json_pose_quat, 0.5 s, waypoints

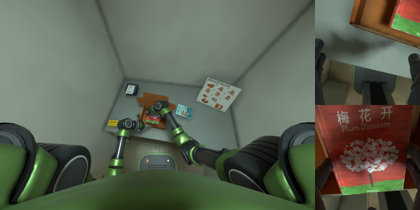R 487 34 868, 0 -1 -100, -23 -97 1, 110, tips 0 -62 146, 12 65 147, -12 65 147. L 386 135 890, 27 0 -96, 0 -100 0, 126, tips 0 75 145, 12 -74 147, -12 -74 147. Base. Head 0 60. Camera 99 1 1744, 50 0 -87, 0 -100 0
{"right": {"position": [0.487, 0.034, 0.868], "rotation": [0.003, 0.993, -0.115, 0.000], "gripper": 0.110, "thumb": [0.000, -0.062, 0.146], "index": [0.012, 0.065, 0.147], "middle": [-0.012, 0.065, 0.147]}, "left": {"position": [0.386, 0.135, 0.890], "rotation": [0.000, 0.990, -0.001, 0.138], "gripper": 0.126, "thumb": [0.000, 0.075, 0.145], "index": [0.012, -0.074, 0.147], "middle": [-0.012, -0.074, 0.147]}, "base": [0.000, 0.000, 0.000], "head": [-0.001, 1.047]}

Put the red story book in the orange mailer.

{"right": {"position": [0.489, 0.034, 0.807], "rotation": [0.002, 0.993, -0.115, 0.001], "gripper": 0.095, "thumb": [0.000, -0.049, 0.148], "index": [0.012, 0.054, 0.149], "middle": [-0.012, 0.054, 0.149]}, "left": {"position": [0.386, 0.135, 0.891]}}
